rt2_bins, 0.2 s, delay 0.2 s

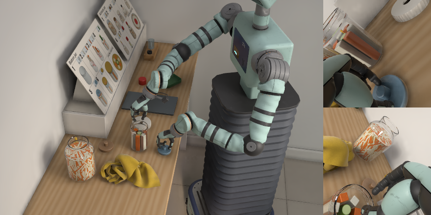R 542 102 168, 0 0 -100, 98 18 0, 12, tips 13 22 104, 12 57 106, 5 36 62. L 435 149 26, 0 0 -100, -94 34 0, 18, tips 13 -18 104, 13 -61 105, 5 -37 63. Base. Camera 742 1570 1383, -16 -77 -61, -98 19 2

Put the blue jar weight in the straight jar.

0 128 128 128 128 128 128 216 128 128 128 128 128 128 128 128 128 128 128 128 128 128 128 224 128 126 128 128 130 128 128 128 128 128 128 128
